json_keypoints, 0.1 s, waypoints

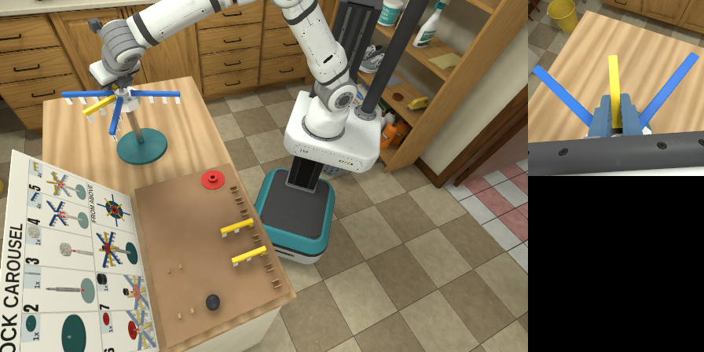R 354 -612 1104, -23 -59 -77, -93 36 0, 11. Base. Camera 892 -51 1605, -60 -10 -80, -28 96 9
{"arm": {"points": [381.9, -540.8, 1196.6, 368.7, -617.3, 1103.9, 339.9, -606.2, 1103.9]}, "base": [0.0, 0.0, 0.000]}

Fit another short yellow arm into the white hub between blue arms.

{"arm": {"points": [381.6, -541.1, 1194.8, 375.6, -620.1, 1101.8, 332.8, -603.5, 1101.7]}, "base": [-0.1, 0.0, 0.000]}
